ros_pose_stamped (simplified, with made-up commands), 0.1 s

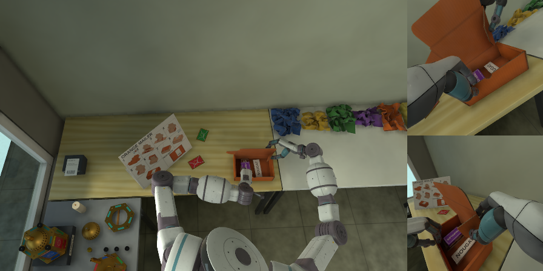R 800 -88 965, -39 56 -73, 69 71 17, 29, tips 22 37 152, 29 89 154, 6 83 153. L 639 22 867, 21 5 -98, -95 -20 -22, 0, tips 21 -56 151, 29 -73 154, 5 -72 153. Base. Camera -18 67 2578, 45 15 -88, 29 -96 -1
right_pose: {position: {x: 0.7999, y: -0.0884, z: 0.9654}, orientation: {x: -0.322, y: -0.874, z: -0.209, w: 0.299}}
right_gripper: {position: 0.0287}
right_thumb: {thumb_x: 0.0219, thumb_y: 0.0369, thumb_z: 0.1515}
right_index: {index_x: 0.0294, index_y: 0.0891, index_z: 0.1541}
right_middle: {middle_x: 0.0058, middle_y: 0.0829, middle_z: 0.1530}
left_pose: {position: {x: 0.6390, y: 0.0224, z: 0.8673}, orientation: {x: -0.773, y: 0.625, z: -0.067, w: 0.088}}
left_gripper: {position: 0.0000}
left_thumb: {thumb_x: 0.0212, thumb_y: -0.0557, thumb_z: 0.1512}
left_index: {index_x: 0.0294, index_y: -0.0730, index_z: 0.1543}
left_middle: {middle_x: 0.0055, middle_y: -0.0723, middle_z: 0.1530}
base: {forward: 0.0000, left: 0.0000, turn_left: 0.000}

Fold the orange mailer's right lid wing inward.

right_pose: {position: {x: 0.8008, y: -0.0896, z: 0.9638}, orientation: {x: -0.322, y: -0.874, z: -0.209, w: 0.300}}
right_thumb: {thumb_x: 0.0216, thumb_y: 0.0346, thumb_z: 0.1525}
right_index: {index_x: 0.0294, index_y: 0.0859, index_z: 0.1539}
right_middle: {middle_x: 0.0058, middle_y: 0.0821, middle_z: 0.1529}
left_pose: {position: {x: 0.6393, y: 0.0213, z: 0.8586}, orientation: {x: -0.771, y: 0.627, z: -0.063, w: 0.085}}
left_thumb: {thumb_x: 0.0247, thumb_y: -0.0783, thumb_z: 0.1408}
left_index: {index_x: 0.0291, index_y: -0.0532, index_z: 0.1461}
left_middle: {middle_x: 0.0063, middle_y: -0.0660, middle_z: 0.1502}
base: {forward: 0.0001, left: 0.0001, turn_left: 0.000}
